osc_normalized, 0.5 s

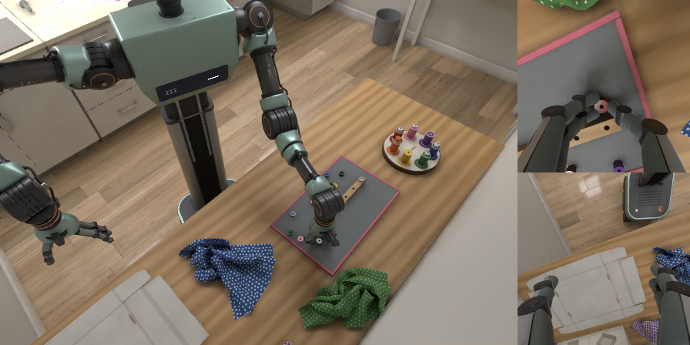R 415 -456 271, 0 0 -100, 0 100 0, 126, tips 0 -75 146, 12 74 147, -12 74 147. L 603 191 28, 0 0 -100, -10 -99 0, 9, tips 0 13 145, 12 -14 147, -12 -12 147. Base. Camera 964 -183 1056, -55 25 -80, 45 89 -3

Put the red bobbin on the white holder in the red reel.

[0.000, 0.000, 0.000, 0.000, 0.000, 0.000, -1.00, 0.000, 0.000, 0.000, 0.000, 0.000, 0.000, 0.000, 0.000, 0.000, -0.149, 0.335, 0.251, 0.000, 0.000, 0.000, 1.00, 0.000, -0.007, 0.003, 0.000, 0.000, 0.000, 0.000, 0.006, -0.004, 0.000, 0.000, 0.000]
